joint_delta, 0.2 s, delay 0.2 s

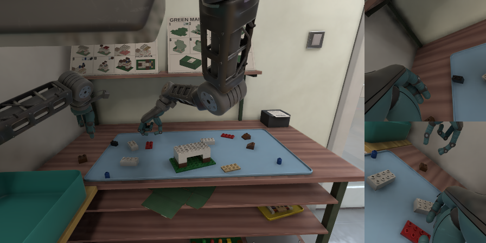R joints 30 12 -34 65 62 -74 -76, 521 -67 57, -1 0 -100, -6 100 0, 14, tips 17 26 106, 17 66 107, 6 43 73, -10 41 66. L joints -6 12 -29 118 -23 -86 55, 426 152 127, 0 0 -100, -90 -43 0, 43, tips 15 -18 124, 24 -76 126, 6 -76 125, -10 -40 66. Torso joints 479. Base. Camera -257 -168 399, 94 -5 -34, -7 -100 -3

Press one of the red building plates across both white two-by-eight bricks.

R521467497430495533476497t501502500i500500501m500500500 L500500500500501500500501t500500500i500499500m500500500r500500500 B500500500
